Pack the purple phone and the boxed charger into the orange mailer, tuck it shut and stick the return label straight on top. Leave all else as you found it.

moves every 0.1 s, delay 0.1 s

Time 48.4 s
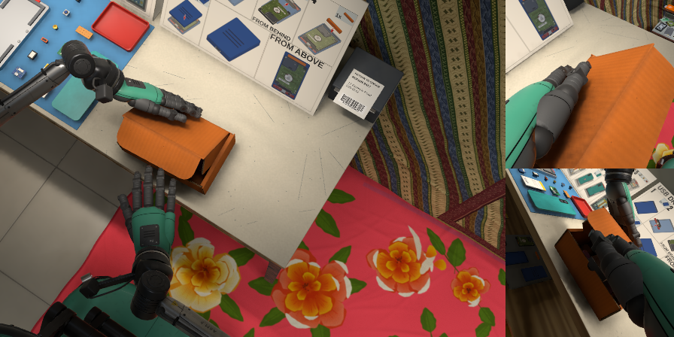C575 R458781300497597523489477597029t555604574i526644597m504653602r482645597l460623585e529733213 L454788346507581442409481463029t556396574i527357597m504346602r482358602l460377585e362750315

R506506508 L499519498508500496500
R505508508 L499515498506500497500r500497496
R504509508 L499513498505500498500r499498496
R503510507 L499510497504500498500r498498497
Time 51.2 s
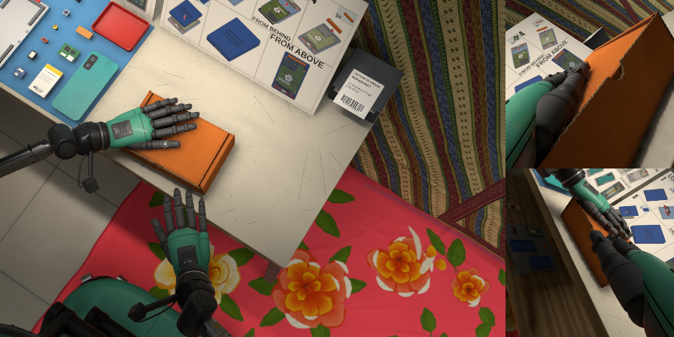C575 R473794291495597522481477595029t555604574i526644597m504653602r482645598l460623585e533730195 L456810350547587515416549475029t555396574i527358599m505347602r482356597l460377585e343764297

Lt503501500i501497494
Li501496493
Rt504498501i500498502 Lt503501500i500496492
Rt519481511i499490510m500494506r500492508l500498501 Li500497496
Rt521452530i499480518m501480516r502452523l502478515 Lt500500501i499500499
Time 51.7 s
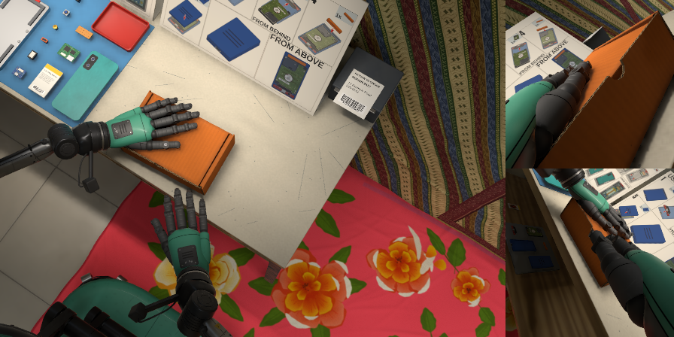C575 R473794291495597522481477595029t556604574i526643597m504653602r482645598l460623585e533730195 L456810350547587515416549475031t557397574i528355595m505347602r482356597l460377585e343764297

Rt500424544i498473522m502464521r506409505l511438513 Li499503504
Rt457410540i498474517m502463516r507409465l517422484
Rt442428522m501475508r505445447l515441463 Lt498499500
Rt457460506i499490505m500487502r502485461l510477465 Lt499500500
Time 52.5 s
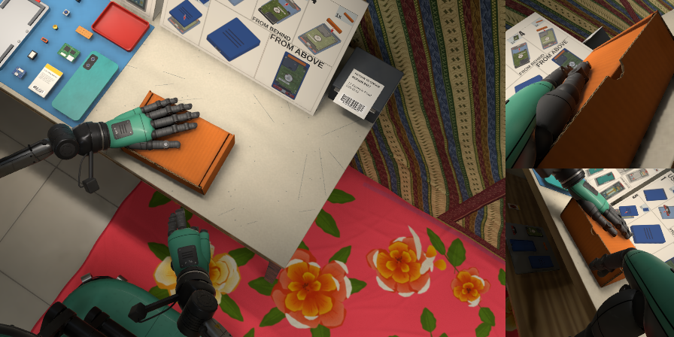C575 R473794291495597522481477595096t520489624i524606624m506606625r490540566l479539562e533730195 L456810350546587515416549475030t556396574i527357597m505347602r482356597l460377585e343764297

R510492507503502499500t498516501i500488501m500488500 L499493499t499499500
R518488512506505499500t499512500i500490500m500488500 L498485500500501500500
R527484519509507499500t500513500i500489500m500488500 L494475504499504502500t501500500
R536481525512510498500t500512500i500490500m500488500 L487466508496507504500
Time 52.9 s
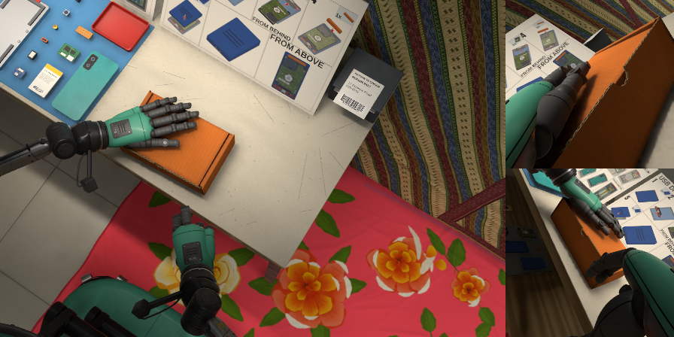C575 R476791294497596526484474595073t515505624i523592626m506593625r490540566l479539560e533729194 L456807350546587515416548476029t555396574i527357597m505347602r482356597l460377585e342763297

R542479530514512497500t500512500i500490500m500488500 L477459513494511507500
R544479532515513497500t500510500i500489500m500488500e500501497 L468456517492514510500
R545479533515513497500t500509500i500488500m500488500 L461454519491518513500t501500500
R546479533516513497500t500501500i500495500m500495500 L457452520491519514500t499500500
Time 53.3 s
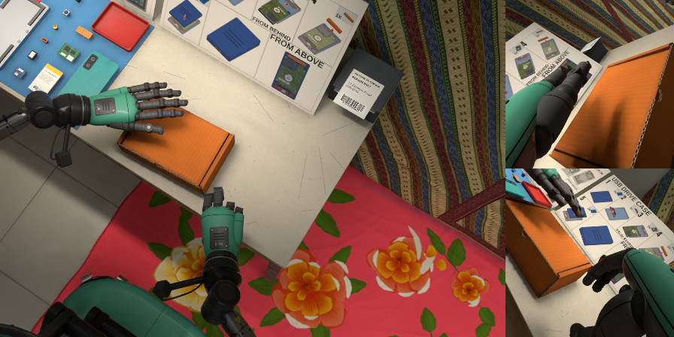C575 R492782305505590542497458591044t515519624i523578626m506578625r490540566l479539560e533730192 L447792354539592503409539484029t556396574i526357597m505347602r482356597l460377585e337754304

R546480532516513498500t501504499i500497499m500497499r500500499l500500499 L457455520492519515500t500501500
R545480533516513497500t501500500i500497500m500498500r500499500 L462460518493517515500t497499500
R545480533516513497500t500503500i500495500m500496500r500500501e496512514 L470469514495514513500t494498500
R545480533516513497500t500503500r500500501e495512518 L480478510496510510500t499499500
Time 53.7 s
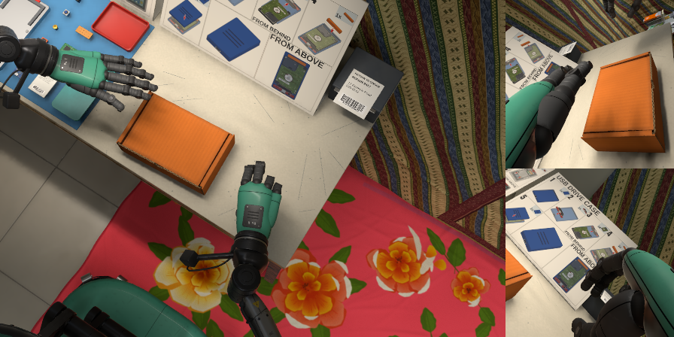C575 R511772319517579559510440579033t515524624i523571625m506571625r490540566l478539559e532733194 L430774361520597486402520505030t557397574i526357597m505347602r482356597l460377585e340743313

R542481531515512497500t500507499i500497499m500497499r500501499e494512519 L488488506497505506500t501500500
R536484527513511498500t500501500i500499500m500499500r500500499 Lt503501500
R527488521510508498500t500503500i500497500m500498500
R519492514507506498500t501509498i500494499m500495499r500500498l501500498 Lt501501500
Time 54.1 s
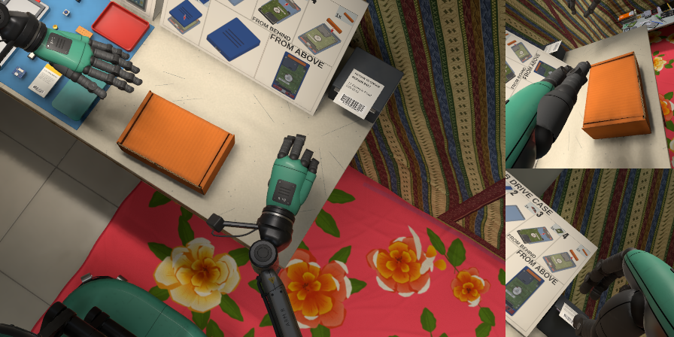C575 R529764332529566569519425563024t515528624i523567625m506568624r490540566l478539559e529738201 L424767364509598481402512513029t555396574i526357597m505347602r482356597l460377585e344738317

R510496508504503499500t500499500i500501500m500500501r500500501l501500501 L500500500t500501500
R504499503r500500501 L500500500500501500500t500500501
Rm500503501
Lt500499500
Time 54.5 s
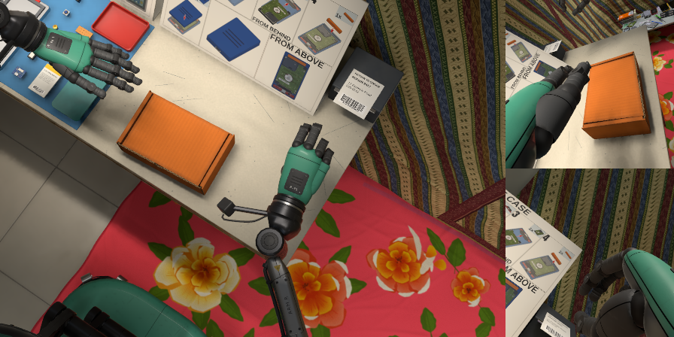C575 R534761336534561572521421557022t515529624i523566625m506566625r490540566l479539559e528741205 L424767364509598480402512513030t556397574i526357597m505347602r482356597l460377585e344738317

hold
R500502500 L500502500
R500507501e496516499 L500507500t498499500e502508500
R500515501e490538497 L500515500t496499500e504522500
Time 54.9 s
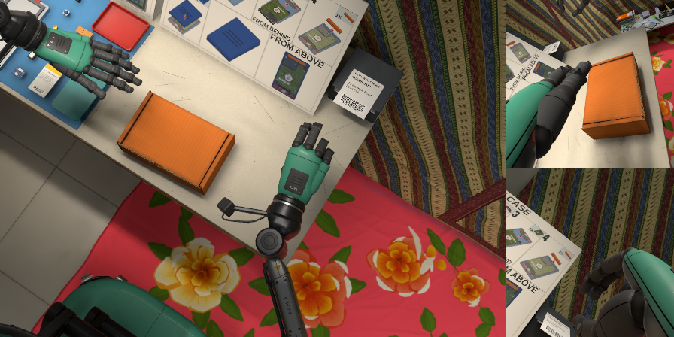C575 R534761336534561572521421557026t515527624i523567625m506568625r490540566l479539560e528741205 L424767364509598480402512514029t556396574i526357597m505347602r482356597l460377585e344738317

R500526500499501500500e485555495 L500525500e506534500
R501530500e482559496 L501530501499500501500t500501500e506537500
R502530500e482555497 L501530501t503501500e505535500
R501526500e486547499 L500526500e503532501
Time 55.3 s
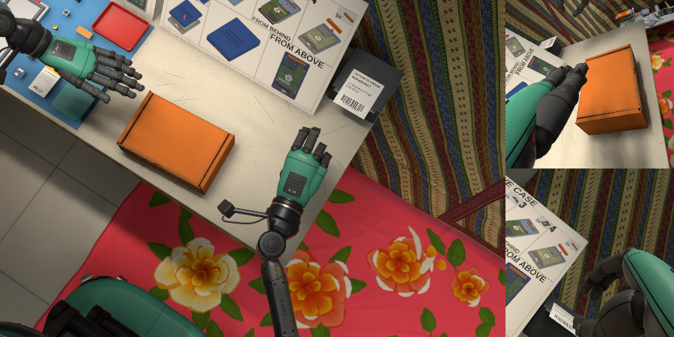C575 R534770336534562571521421558026t515527624i523567625m506568625r490540566l479539560e522759203 L424776364509598480402512514029t553395574i526357597m505347602r482356597l460377585e346750316

R500523499e487544500 L499523499e501531501
R500522499e487543501 L499522499e501531501
R500522500e485544502 L500522500e502531502
R501515500e486542504 L500517500501500500500e502529503
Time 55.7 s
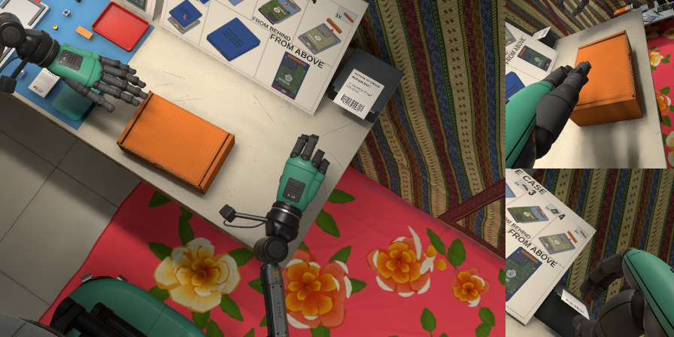C575 R534780336534562571521421558026t515527624i523567625m506568625r490540566l479539560e516778203 L424786364508598480402511513029t556396574i526357597m505347602r482356597l460377585e347763317

Re486535504 Le502523503
R500500499501500500500 L500501499
L500498500500500499500
hold
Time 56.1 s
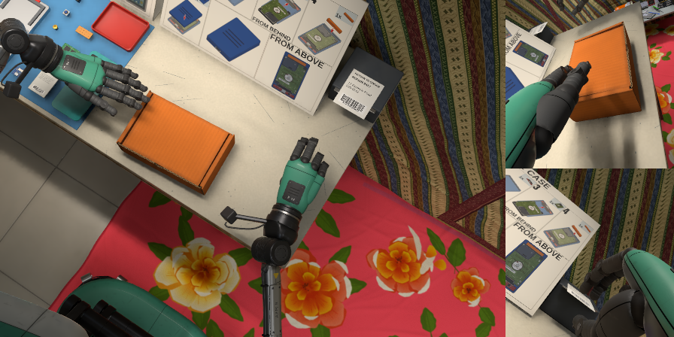C575 R534784336534561571521421558026t515527624i523567625m506568625r490540566l479539560e511792204 L424790364508598481402511514029t556396574i526357597m505347602r482356597l460377585e348772318

hold
hold
R502503502500501500500 L498502501
R505503504501503499500 L496502501
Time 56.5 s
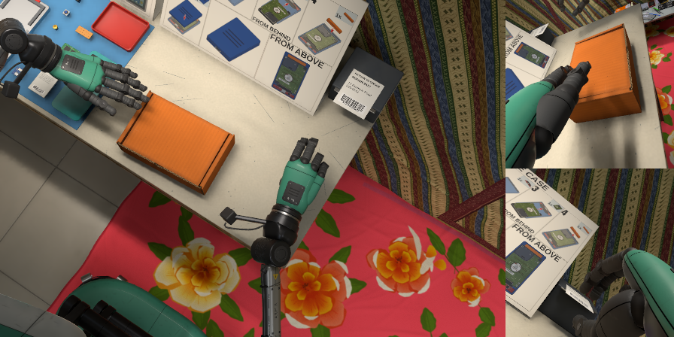C575 R534783336534561572521421557026t515527624i523567625m506568625r490540566l479539560e511792204 L424789364509598481402512514029t556396574i526357597m505347602r482356597l460377585e348772317

R510503507503504498500 L492501503500501501500
R516504511505505498500 L489502504
R523507517507507498500 L487502505501502501500
R528508523509508498500 L487502505501502501500
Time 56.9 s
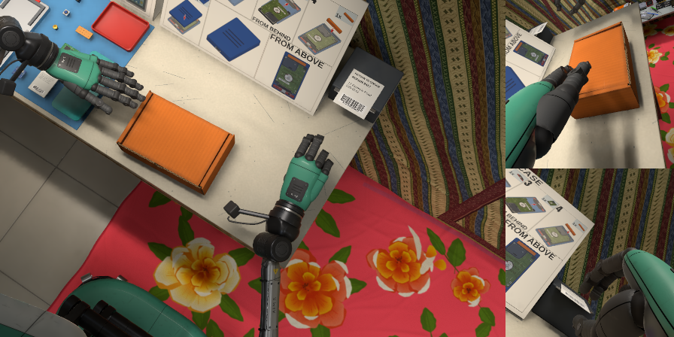C575 R538784338539558572522418553026t515527624i523567625m506568625r490540566l479539560e507794208 L421789365508598480402511515029t556396574i526357597m505347602r482356597l460377585e347771318

R529510528509507498500 L489501504
R528511530507506499500 L493501503500501501500
R522512527505504499500 L497502501
R516510521
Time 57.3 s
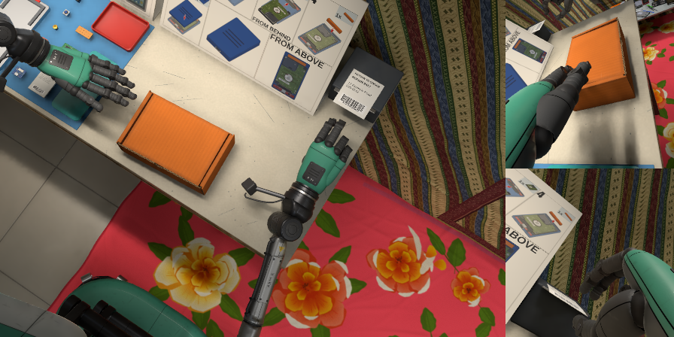C575 R550787349546549574525413542026t515527624i523567625m506568625r490540566l479539560e491798225 L417790366507598481402510516029t556396574i526357597m505347602r482356597l460377585e346770318

R509509514
R506505509
hold
hold
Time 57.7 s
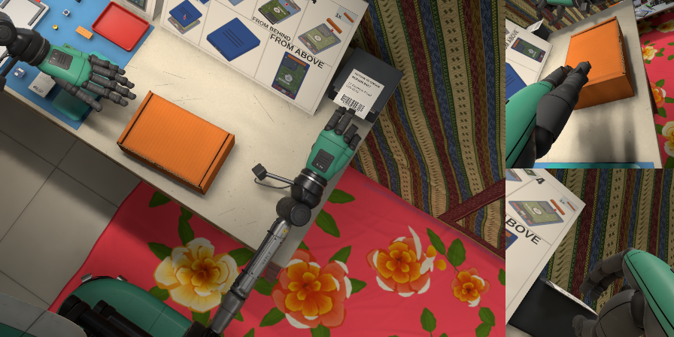C575 R554790355548547574525412539026t515527624i523567625m506568625r490540566l479539560e480795239 L417790367506598481402510517029t556396574i526357597m505347602r482356597l460377585e346770318

hold
L500501500
hold
R501502502t500501500i500499500m500499500
R503502504t500505499i500497499m500497499r500500499l500500499
R505502509t500501500i500498500m500498500r500500499
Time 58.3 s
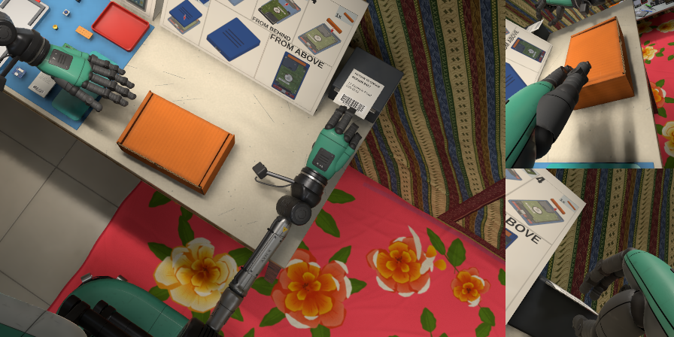C575 R555790356548547574525412539026t515527624i523567625m506567625r490540566l479539560e480794240 L417790367506598481402510517029t556396574i526357597m505347602r482356597l460377585e346770318

R508503513t500502500m500498500e508488513
R509503515499499500500t501509498i500496499m500496498r500500498l500500498e511486514
R509503512t500499501i500501500m501500500r500500501l500500501e510487513
R506501510t500505499i500496499m500497499r500500499l500499500e505489511
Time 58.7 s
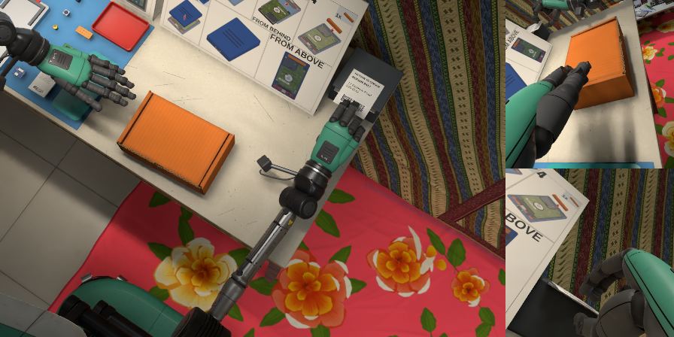C575 R558790360548547574525412539019t515531623i523565625m506564625r490540565l479539559e481790245 L417790367506598481402510517029t556396574i526357597m505347602r482356597l460377585e346770318

R503502506t499496502i500501501m500501502r500500501l500500501e504493507
R501501504t500504499i500498500m500498500e503496503
Rt500497501i500501501m500501501
hold
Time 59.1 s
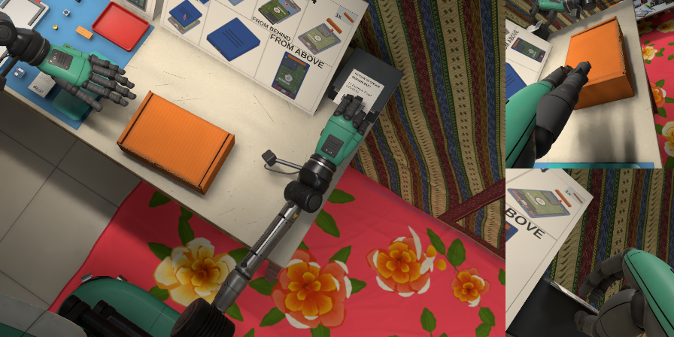C575 R559791363547547574525412540016t515532624i524563625m506563625r490540565l479539559e483786249 L417790367506598481402510517029t556396574i526357597m505347602r482356597l460377585e346770318

hold
Rt500504500i500495500m500495500
Ri500494500
Rt500505500i500494500m500494500
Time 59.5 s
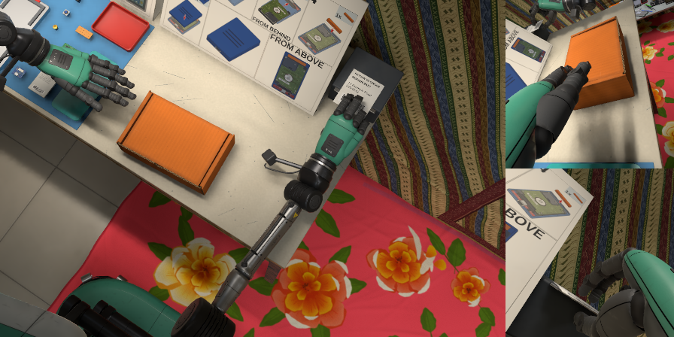C575 R559790363547547574525412540017t515531624i524563626m506563626r490540566l479539559e483786249 L417790367506598481402510517029t556396574i526357597m505347602r482356597l460377585e346770318

Rt500504500i500494500m500495500
Rt500504500i500494500m500495500
Rt500504500i500494500m500494500
Rt500504500i500499499m500499499
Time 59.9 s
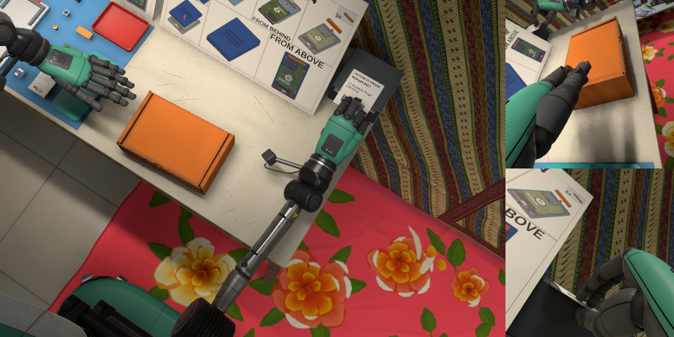C575 R559790363547547574525412540004t515537624i524556626m506556626r490540566l479539559e483786249 L417790367506598481402510517029t556396574i526357597m505347602r482356597l460377585e346770318

Rt500503499i499496498m500498498
Rt500508497i498494497m499496497r500500498l500500499
Rt501512495i498490496m499492496r500500497l501500497
hold
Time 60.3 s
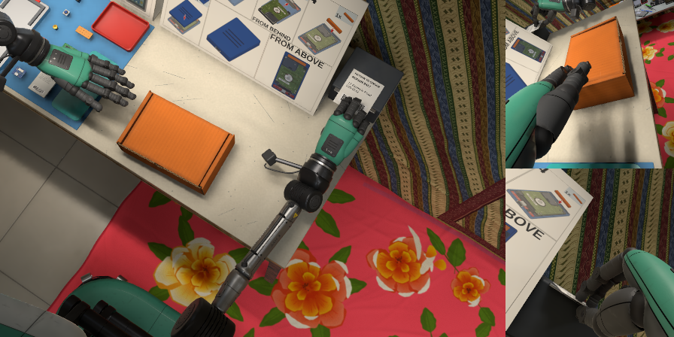C575 R559790363547547574525412540001t515539624i524555626m506555625r490540565l478539559e483786249 L417790367506598481402510517029t556396574i526357597m505347602r482356597l460377585e346770318

Ri498490497r500500497
Rr500500497l501500498
Rl500500498
Rr500500497l500500498
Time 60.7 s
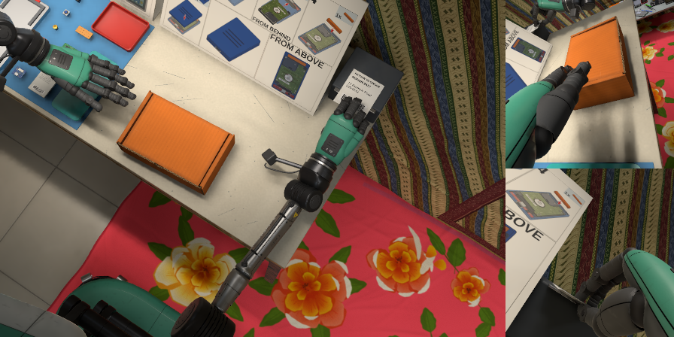C575 R559790363548547575525412540000t515541623i524554626m506554625r490540562l479539556e483786249 L417790367506598481402510517029t556396574i526357597m505347602r482356597l460377585e346770318

Rl500500498
R500502500r500501497l500501498
R500500499
R500496498
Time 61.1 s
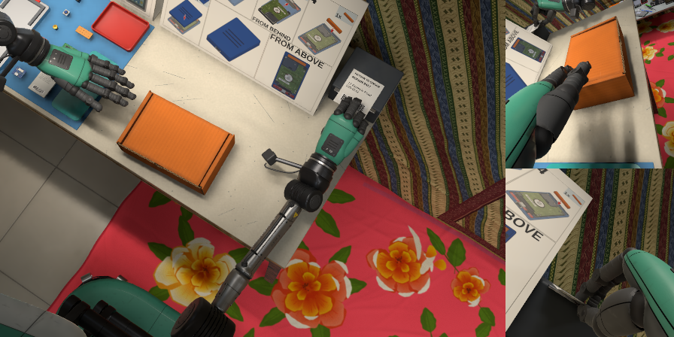C575 R559790363547547575525412540000t515541623i524553626m506553625r491540559l479540553e483786249 L417790367506598481402510517029t556396574i526357597m505347602r482356597l460377585e346770318

R499492498m500495498r499501499l500501498
R499484497
R498477495
R497471491501501500500t501510496m499495498r500502499
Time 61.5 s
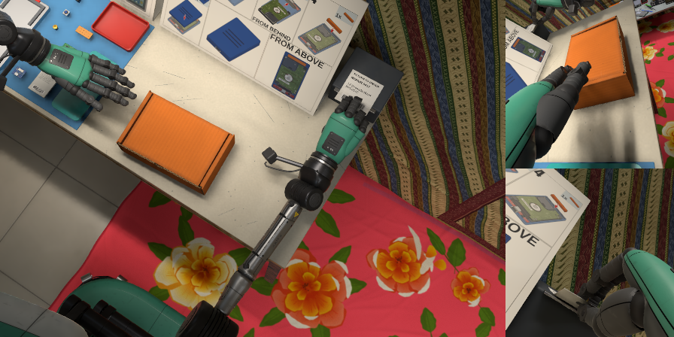C575 R559786363547547574525412540000t515541623i524551625m506553625r490541557l478541551e485788247 L417790367506598481402510517029t556396574i526357597m505347602r482356597l460377585e346770318

R495470487500501500500
R490470480498503500500
R485473473496504500500
R473479470496504501500
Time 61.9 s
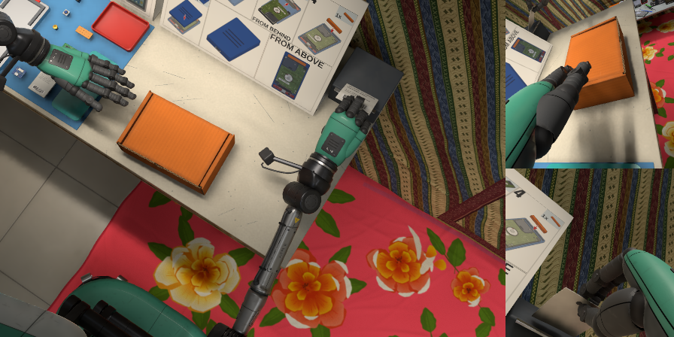C575 R558774357549548573526412540000t515541623i524551625m506552625r490543556l478541551e496791236 L417790367506598481402510517029t556396574i526357597m505347602r482356597l460377585e346770318

R463486472495503502500
R451493481496501503500e494511483
R444496489497499503500e495508489
R438499496498497504500e494505495
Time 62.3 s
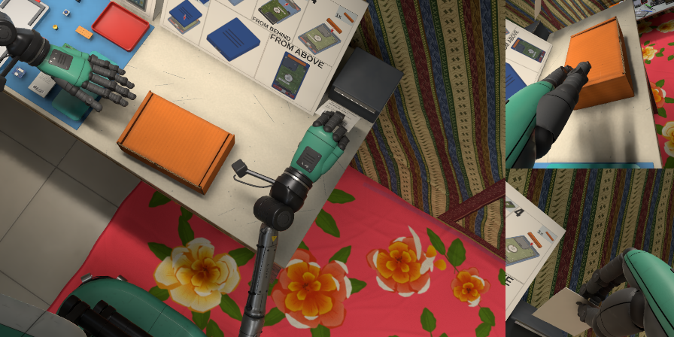C575 R543768347551553567530416544000t515541623i524551625m506552625r490543556l478541551e498795225 L417790366506598481402510517029t556396574i526357597m505347602r482356597l460377585e346770318

R436500499499497504500e497502499
R435500499499497503500e496501502
R435501497500497502500e495501503
R435501494e496500504
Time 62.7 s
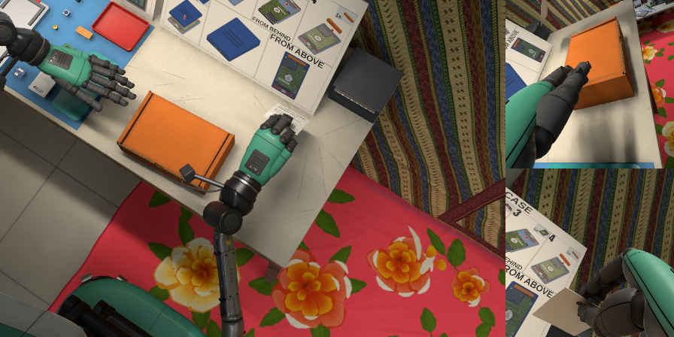C575 R518768346546557568532418547000t515541623i524551625m506552625r490543556l478541551e495797224 L417790367506598481402510517029t556396574i526357597m505347602r482356597l460377585e346770318

R435501492501498499500e499498506
R436503491502498497500e496499507
R437505491504498496500e486503507
R439507494505498497500e478506506
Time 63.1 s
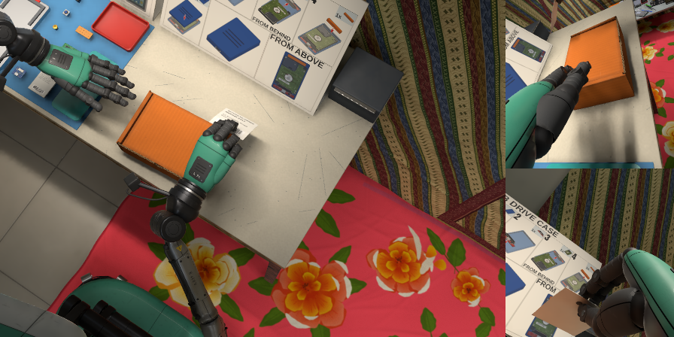C575 R492769343544556570530417547000t515541623i524551625m506552625r490543556l478541551e494797225 L417790367506598481402510517029t556396574i526357597m505347602r482356597l460377585e346770318

R444510496505497497500
R455512499505496498500
R467513501504496498500
R481511502
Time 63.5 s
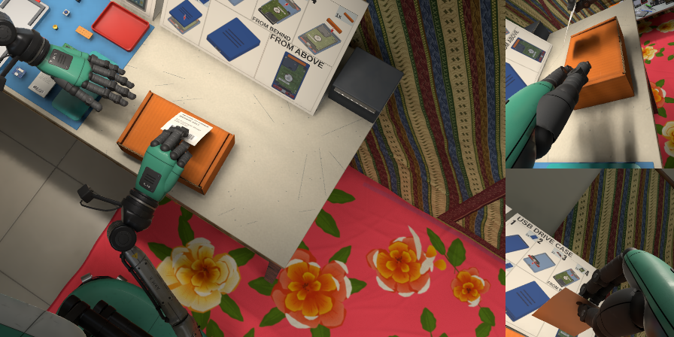C575 R469772341544549575524413543000t515541623i524551625m506552625r490543556l478541551e485800226 L417790367506598481402510517029t556396574i526357597m505347602r482356597l460377585e346770318

R491509502501499500500
hold
hold
hold
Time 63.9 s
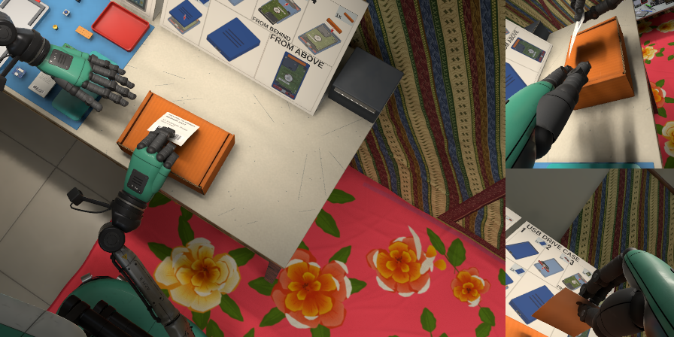C575 R464775342543547577523412541000t515541623i524551625m506552625r490543556l478541551e483800226 L417790367506598481402510517029t556396574i526357597m505347602r482356597l460377585e346770318

R500503500 L504501498
R500506499 L508500495
R499510499500501500500 L515500492
R498512499500502499500 L519499489
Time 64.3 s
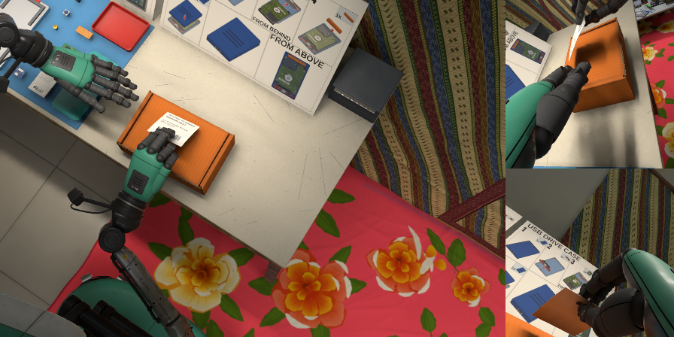C575 R464776342542547577523412541000t515541623i524551625m506552625r490543556l478541551e483801226 L419790365506598481402510517029t556396574i526357597m505347602r482356597l460377585e346770318

R498512499 L522500488
R498512498500501500500 L523501487
R498512496500501500500 L524503487
R498512495 L524505486
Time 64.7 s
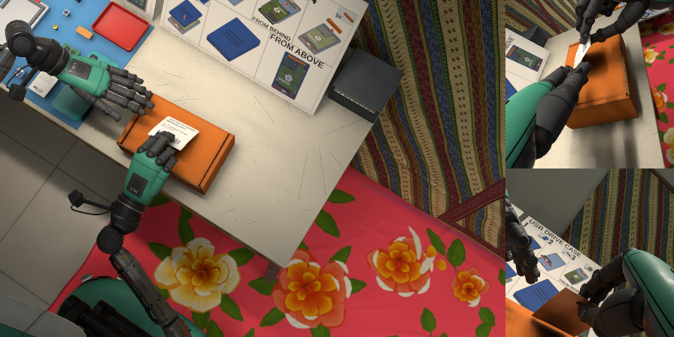C575 R463781341544547576523412541000t515541623i524551625m506552625r490543556l478541551e482801225 L428790361506598481402509517029t556396574i526357597m505347602r482356597l460377585e350772318

R498511496 L523508486
R498510497 L521510487
R498510497 L518512489
R499510498 L515514491
